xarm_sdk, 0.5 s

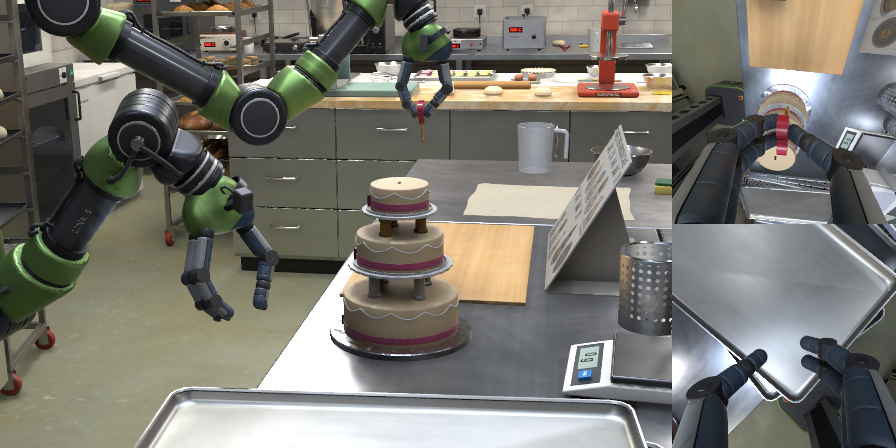R 520 -251 254, 26 -22 -94, -65 -76 0, 36, tips 0 -27 145, 12 26 147, -12 26 146. L 640 479 377, -7 -10 -99, 100 -1 -7, 4, tips 0 11 144, 12 -11 146, -12 -9 147. Base. Camera 888 -1356 656, -21 94 -26, 98 21 -2
right.set_servo_cartesian([519.9, -250.9, 254.0, -179.9, -20.0, -40.2])
right.set_gripper_position(243)
right.move_thumb(0.0, -27.1, 145.5)
right.move_index(11.5, 26.0, 146.9)
right.move_middle(-11.5, 26.2, 146.4)
left.set_servo_cartesian([640.4, 479.0, 377.1, -176.1, 5.8, 89.6])
left.set_gripper_position(26)
left.move_thumb(0.0, 10.8, 144.5)
left.move_index(11.5, -10.9, 146.1)
left.move_middle(-11.5, -9.4, 146.8)
base.move(0.0, 0.0, 0.0)

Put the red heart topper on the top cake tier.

right.set_servo_cartesian([519.6, -251.7, 253.9, -179.9, -20.0, -40.2])
right.set_gripper_position(246)
right.move_thumb(0.0, -27.3, 145.5)
right.move_index(11.5, 26.3, 147.0)
right.move_middle(-11.5, 26.2, 146.8)
left.set_servo_cartesian([640.1, 478.0, 377.6, -176.1, 5.8, 89.6])
left.set_gripper_position(0)
left.move_thumb(0.0, -9.6, 133.5)
left.move_index(11.5, 6.7, 137.4)
left.move_middle(-11.5, 10.4, 136.9)
base.move(-12.9, -118.2, -0.1)
